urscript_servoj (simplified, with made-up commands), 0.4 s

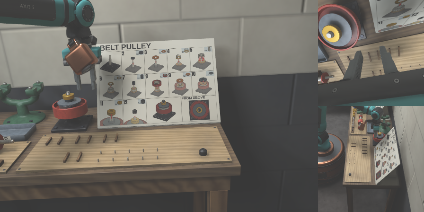R joints -13 7 92 0 81 151, 713 151 149, 0 0 -100, 67 -74 -1, 36. Camera 195 -633 418, 69 63 -36, 66 -75 -5
servoj([-0.2255, 0.1236, 1.6034, 0.0050, 1.4147, 2.6293])
rq_move(172)

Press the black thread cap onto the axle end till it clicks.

servoj([-0.0573, 0.1326, 1.6236, -0.0020, 1.3812, 2.2808])
